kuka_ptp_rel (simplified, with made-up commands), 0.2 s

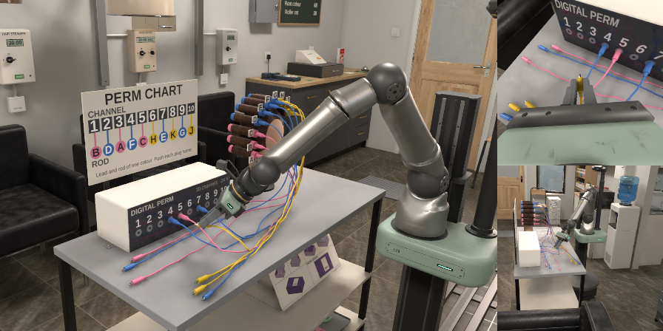R joints 12 35 -28 105 -74 3 -80, 551 -408 889, 40 -59 -71, -83 -55 -1, 12. Torso joints 438. Base. Camera 1343 374 1429, -74 -59 -32, -64 77 4

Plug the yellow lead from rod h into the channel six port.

PTP_REL {A1 -0.21, A2 -0.49, A3 -0.85, A4 1.36, A5 3.04, A6 5.18, A7 2.44}
GRIP(0.0)
